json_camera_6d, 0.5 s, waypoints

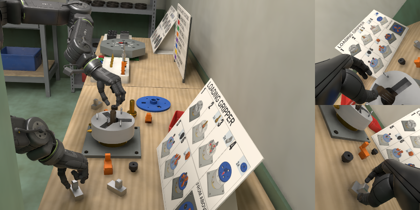R -217 204 820, -2 92 40, 83 -21 52, 15, tips 13 20 104, 13 59 105, 5 36 62, -9 34 55, -18 33 49. L -144 -9 1008, 21 93 30, -88 4 48, 31, tips 13 -17 104, 20 -61 105, 5 -61 105, -8 -34 56, -18 -33 50. Base. Camera 1447, 7 -90 -43
{"right": {"position": [-0.217, 0.204, 0.820], "rotation": [-0.558, -0.341, 0.757, 0.830, -0.207, 0.518], "gripper": 0.015, "thumb": [0.013, 0.020, 0.104], "index": [0.013, 0.059, 0.105], "middle": [0.005, 0.036, 0.062], "ring": [-0.009, 0.034, 0.055], "little": [-0.018, 0.033, 0.049]}, "left": {"position": [-0.144, -0.009, 1.008], "rotation": [-0.430, 0.362, -0.827, -0.878, 0.044, 0.476], "gripper": 0.031, "thumb": [0.013, -0.017, 0.104], "index": [0.020, -0.061, 0.105], "middle": [0.005, -0.061, 0.105], "ring": [-0.008, -0.034, 0.056], "little": [-0.018, -0.033, 0.050]}, "base": [0.000, 0.000, 0.000]}

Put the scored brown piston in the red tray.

{"right": {"position": [-0.216, 0.181, 0.809], "rotation": [-0.558, -0.342, 0.757, 0.830, -0.207, 0.518], "gripper": 0.014, "thumb": [0.013, 0.020, 0.104], "index": [0.012, 0.059, 0.105], "middle": [0.005, 0.036, 0.062], "ring": [-0.009, 0.034, 0.055], "little": [-0.017, 0.033, 0.050]}, "left": {"position": [-0.146, 0.018, 1.022], "rotation": [-0.438, 0.360, -0.824, -0.873, 0.048, 0.485], "gripper": 0.030, "thumb": [0.013, -0.019, 0.104], "index": [0.020, -0.059, 0.105], "middle": [0.005, -0.060, 0.105], "ring": [-0.008, -0.034, 0.056], "little": [-0.018, -0.033, 0.049]}, "base": [0.000, 0.000, 0.000]}
